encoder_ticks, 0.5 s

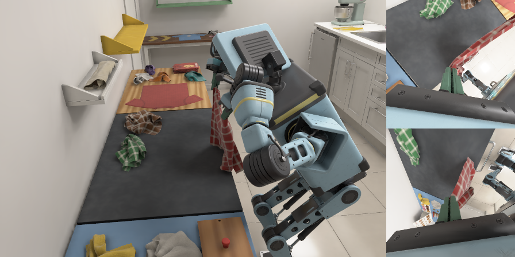R joints 147 55 -59 128 119 -90 148, 364 -158 1104, 29 42 -86, -83 -34 -44, 2. L joints 140 48 -52 128 -65 93 -140, 362 135 1103, 29 -43 -85, -77 -63 5, 3. Torso joints 295. Base. Camera 529 1168 1600, -4 -88 -46, -100 7 -4
3716,2673,1372,3500,3403,1023,3729,2,3644,2597,1461,3507,1309,3112,458,3,295,0,0,2048

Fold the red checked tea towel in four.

3614,2658,1298,3440,3314,1050,3614,0,3545,2602,1380,3448,1225,3078,418,4,297,0,0,2048
